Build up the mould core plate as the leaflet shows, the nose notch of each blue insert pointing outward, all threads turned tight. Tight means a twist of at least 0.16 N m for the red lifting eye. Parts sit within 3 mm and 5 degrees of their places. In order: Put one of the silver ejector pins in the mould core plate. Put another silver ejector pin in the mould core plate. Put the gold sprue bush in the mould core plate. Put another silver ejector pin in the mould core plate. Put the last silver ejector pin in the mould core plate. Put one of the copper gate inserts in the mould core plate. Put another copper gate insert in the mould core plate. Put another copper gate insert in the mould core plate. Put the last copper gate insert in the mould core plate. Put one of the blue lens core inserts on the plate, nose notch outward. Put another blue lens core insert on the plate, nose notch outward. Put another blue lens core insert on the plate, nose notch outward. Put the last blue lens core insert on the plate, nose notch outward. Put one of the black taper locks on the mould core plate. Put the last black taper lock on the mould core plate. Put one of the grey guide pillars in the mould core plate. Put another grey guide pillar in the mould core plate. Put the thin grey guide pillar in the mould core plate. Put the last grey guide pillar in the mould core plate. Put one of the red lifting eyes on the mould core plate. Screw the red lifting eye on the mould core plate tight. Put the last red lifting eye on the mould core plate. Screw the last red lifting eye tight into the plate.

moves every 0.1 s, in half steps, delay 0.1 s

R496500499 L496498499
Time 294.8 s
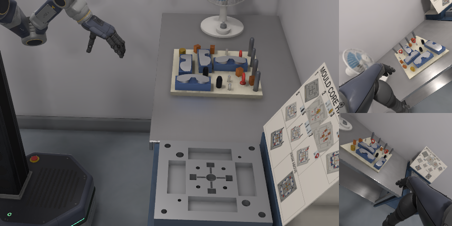C538 R444709605500600500600500492096t515488623i521606624m504606625r487607622l472604602e373709637 L478703707500600500400500508096t515512623i521394624m504394625r487393622l472396602e402705736

L497498497
L497500492
R499498497 L495504485498502499500
L494508476494504500500e498520478
L493512469492504499500e500528468
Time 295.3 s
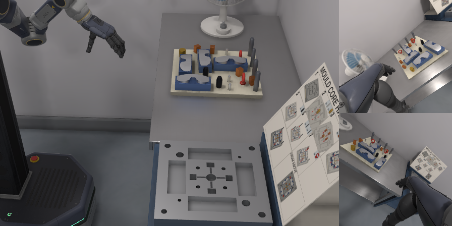C538 R444709605500600500600500492096t515488623i521606624m504606625r487607622l472604602e373709637 L477703705500600499400500509096t515512623i521394624m504394625r487393622l472396602e402705735

L490516461492504499500e496532462
L486520455489504500500e494534457
L481524451488504502500e488538450
L476530447487504501500e481540445
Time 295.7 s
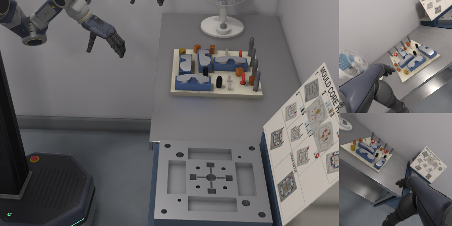C538 R444709605500600500600500492096t515488623i521606624m504606625r487607622l472604602e373709638 L476707697500600492401501512096t515512623i521394624m504394625r487393622l472396602e401712727

L472536446486502503500e474542440
L464540445487502506500e468542435
L457544446488502508500e458538433
L449550449487502510500e449536434
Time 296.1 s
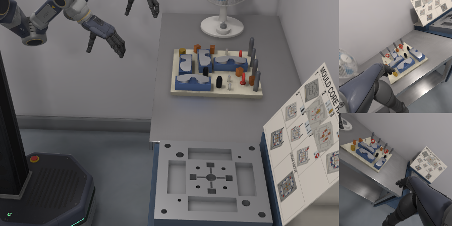C538 R444709605500600500600500492096t515488623i521606624m504606625r487607622l472604602e373709638 L470715685497598481401500514096t515512623i521394624m504394625r487393622l472396602e395722714

L439556454490500513500e437532436
L430562459493498517500e430526439
L422564464494500519500e423520445
L414564472498500521500e415514455
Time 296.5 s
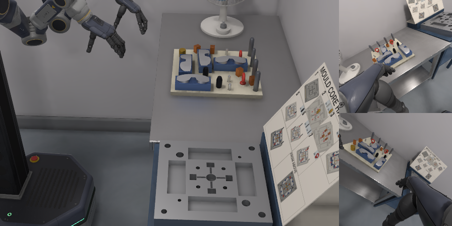C538 R444709605500600500600500492096t515488623i521606624m504606625r487607622l472604602e373709637 L457728675488596474401491514096t515512623i521394624m504394625r487393622l472396602e381729699

L407564484502498522500e409506463
L401564495506498524500
L395562505510500523500
L393554515514500525500e407484495
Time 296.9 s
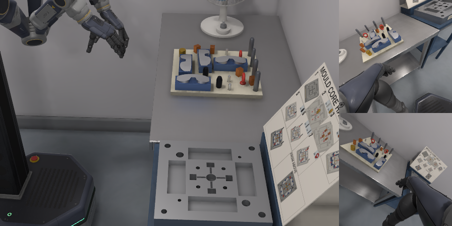C538 R444709605500600500600500492096t515488623i521606624m504606625r487607622l472604602e373709637 L436742671472592474404474513096t515512623i521394624m504394625r487393622l472396602e361731690

L391548525517502526500e413478508
L393540535521504523500e419474515
L399532543522504522500e423470519
L405524548522504522500e432468524
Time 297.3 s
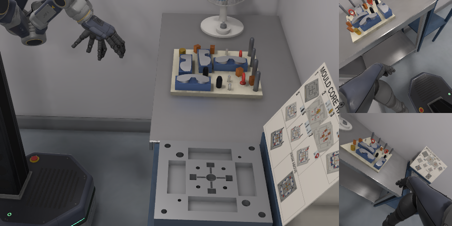C538 R444709605500600500600500492096t515488623i521606624m504606625r487607622l472604602e373709637 L411753677455588486411456510096t515512623i521394624m504394625r487393622l472396602e340725691

L413516551522504520500e439466527
L423508553523506518500e447466530
L432502552522506515500e455466531
L441498550521506513500e462468530
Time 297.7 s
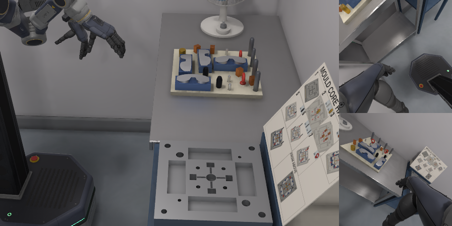C538 R444709605500600500600500492096t515488623i521606624m504606625r487607622l472604602e373709637 L391757689442581502419442504096t515512623i521394624m504394625r487393622l472396602e325718697

L452494543518506509500e470474527
L464494537514506508500e478478522
L474494528512504507500e484482517
L482494519509502504500e491488511
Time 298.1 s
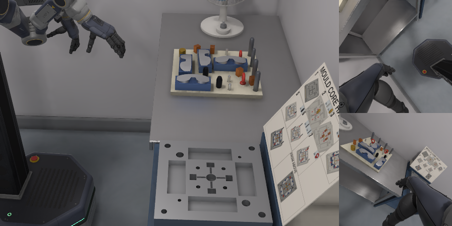C538 R444709605500600500600500492096t515488623i521606624m504606625r487607622l472604602e373709638 L380756699436576515424436499096t515512623i521394624m504394625r487393622l472396602e318711702

L490496509506502502500e495494507
L495498502e499498502
hold
hold
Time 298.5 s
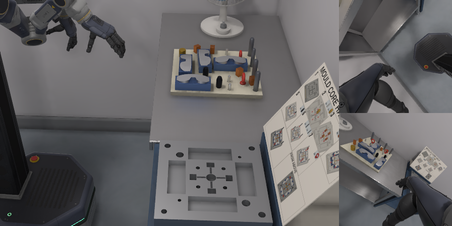C538 R444709605500600500600500492096t515488623i521606624m504606625r487607622l472604602e373709637 L378755702435573519425434497096t515512623i521394624m504394625r487393622l472396602e316709704

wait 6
Rr500498500
Ri501500500m501500500r500475500l501490505
Ri502500500m502500500r501445484l504460505
Rr502440459l507438484
Rr503461446l506447457
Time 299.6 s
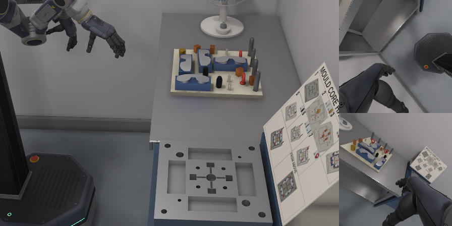C538 R444709605500600500600500492096t515488623i522605624m505606625r488579621l473591608e373709637 L378755702435573519425434497096t515512623i521394624m504394625r487393622l472396602e316709704

Ri501500500r501487461l503475456
Rr501499483l500497472
Rr500500496l500501493
Rl501500498 B501500501
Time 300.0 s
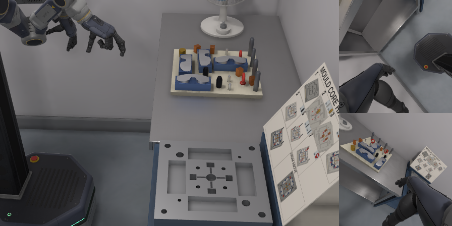C538 R444709605500600500600500492096t515488623i524605624m506606625r490540568l478539564e373709637 L378755702435573519425434497096t515512623i521394624m504394625r487393622l472396602e316709704

Rr500500499l501500498 B507497508
B518493520
L501500496 B529488533
B540485544
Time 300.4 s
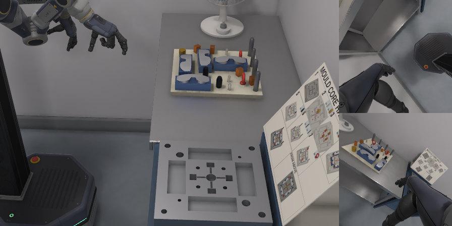C538 R447708607501600500600499495096t515488623i524605624m506606625r490540566l479539560e376709637 L378755702435574517425434495096t515512623i521394624m504394625r487393622l472396602e318709701

B548482553
B554480560
B558480564
B559480565
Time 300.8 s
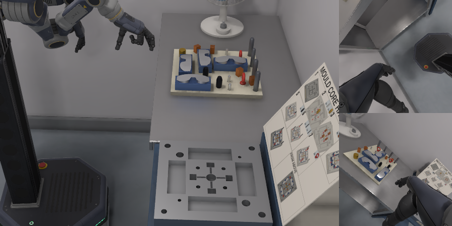C538 R473709614500600500599500511096t515488623i524605624m506606625r490540566l479539560e397709633 L389755697432573507427434483096t515512623i521394624m504394625r487393622l472396602e329709688

B557480564
B552481559
B546483551
B537486542
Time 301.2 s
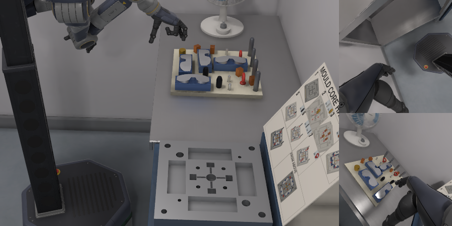C538 R501709630500600500595500530096t515488623i524605624m506606625r490540566l479539560e422709634 L402755695432573493432434469096t515512623i521394624m504394625r487393622l472396602e344709674

B527490531
B515494517
hold
L494498498
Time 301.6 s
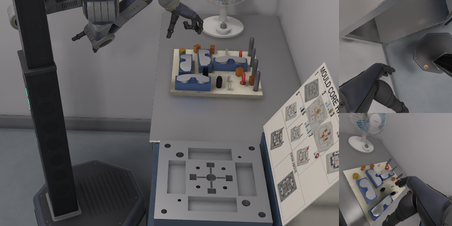C538 R514709640500600500592500539096t515488623i524605624m506606625r490540566l479539560e434709636 L409755696433573487435434463096t515512623i521394624m504394625r487393622l472396602e353708668

hold
hold
hold
hold
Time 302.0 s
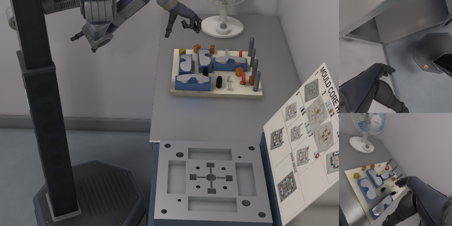C538 R512709640500600500592500539096t515488623i524605624m506606625r490540566l479539560e434709636 L408755695434574487435434463096t515512623i521394624m504394625r487393622l472396602e353709669

hold
hold
hold
R509496499t500506501i500490501m500493500
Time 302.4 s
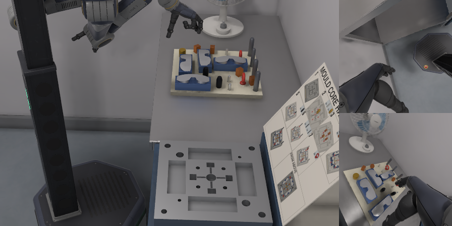C538 R513709640500600500592500539096t515488623i524605624m506606625r490540566l479539560e434709636 L408755695433573487435434463096t515512623i521394624m504394625r487393622l472396602e353709669

R524498499500498500500t500512501i500485501m500488500
R540510501t500512501i500486500m500488500
R553524502500498500500t500513500i500489500m500488500
R564536502500496500500t500512500i500488500m500488500
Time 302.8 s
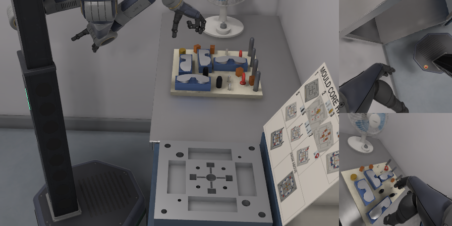C538 R518710640500600500592500540080t515498624i524591625m506596625r490540566l479539560e438708638 L408755695433573487435434463096t515512623i521394624m504394625r487393622l472396602e353709669

R571546500501496498500t500513500i500487500m500488500
R575554502501496498500t500513500i500488500m501488500e536504495
R575560502501496498500t500511500i500488500m501488500e536502495
R572562503501496498500t500510500i500495500m500488500e537504493
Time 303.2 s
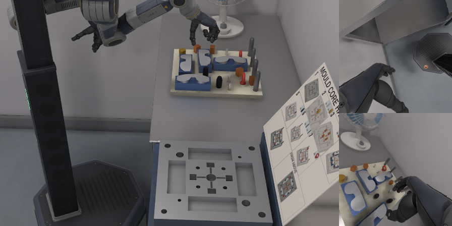C538 R533720642499600499590501543051t515513624i524577625m506581625r490540566l479539560e447708638 L408755695433573487435434463096t515512623i521394624m504394625r487393622l472396602e353709669

R570564502501496498500t500509500i500495500m500493500
R566564501501496498500t500502500i500497500m500495500
R562564501501496498500t500503500m500497500
R551558501m500498499
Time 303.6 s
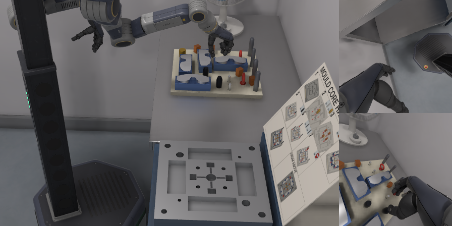C538 R549734643499600500589501546031t515524624i524569625m506570625r490540566l479539560e457709636 L408755695433573487435434463096t515512623i521394624m504394625r487393622l472396602e353709669

R540550501501498498500t501512497i499494498m500494498r500500498l500500498
R526540500t500502500i500498500m500498500r499500500l500500499
R513528499t501509498i500495499m500495499r500500499l500500498e506502496
R504514500t499496501i501503501m500502501r500500501l500500501
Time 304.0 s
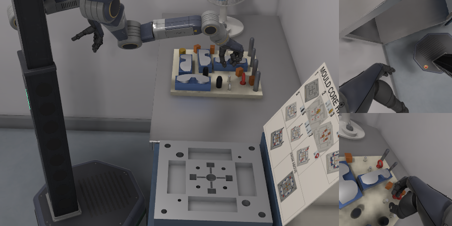C538 R559745643499600500588501547020t516530623i523564624m506565624r490540565l479539559e463710634 L408755695433573487435434463096t515512623i521394624m504394625r487393622l472396602e353709669

hold
hold
hold
R499500497
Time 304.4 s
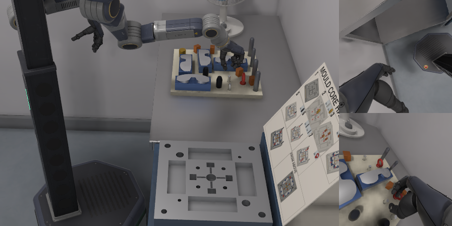C538 R560747643500600500588500547025t515527624i524567625m506567625r490540566l478539560e463710634 L408755695433573487435434463096t515512623i521394624m504394625r487393622l472396602e353709669

hold
hold
R497498497
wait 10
R500506500501498498500
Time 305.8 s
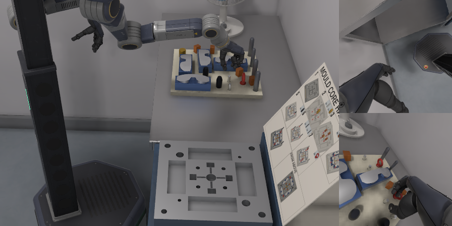C538 R560747643500600500588500547026t515527624i524567625m506567625r490540566l478539560e463710633 L408755695433573487435434463096t515512623i521394624m504394625r487393622l472396602e353709669

R502516501
R500526500
R500532500
R498534499
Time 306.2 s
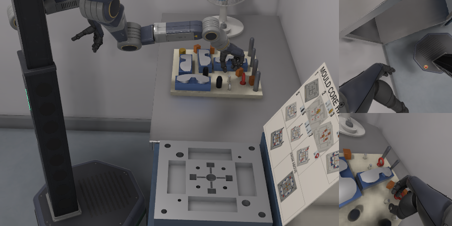C538 R560751643500600500588500548026t515526624i524567625m506567625r490540566l478539560e462711632 L408755695433573487435434463096t515512623i521394624m504394625r487393622l472396602e353709669

R498534499
R498526499
R499518497
R499508497
